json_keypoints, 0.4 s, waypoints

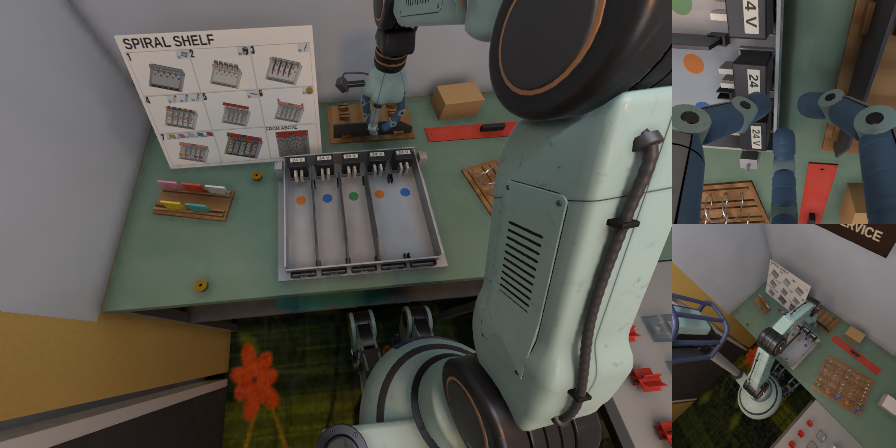R 512 63 126, -5 2 -100, 89 -45 -5, 24, tips 0 -20 147, 17 10 146, -17 10 146. Base. Camera 40 205 602, 42 -4 -91, -9 -100 0
{"arm": {"points": [517.8, 60.8, 245.7, 492.7, 73.1, 126.9, 531.6, 53.3, 124.7], "thumb": [0.0, -19.7, 146.7], "index": [17.1, 10.0, 146.4], "middle": [-17.2, 10.1, 146.5]}, "base": [0.0, 0.0, 0.000]}

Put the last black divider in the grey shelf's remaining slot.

{"arm": {"points": [602.5, 52.1, 219.9, 574.7, 52.1, 101.2, 617.8, 51.4, 98.9], "thumb": [0.0, -19.7, 146.6], "index": [17.4, 9.5, 146.4], "middle": [-17.3, 10.2, 146.4]}, "base": [-0.7, 0.0, 0.000]}
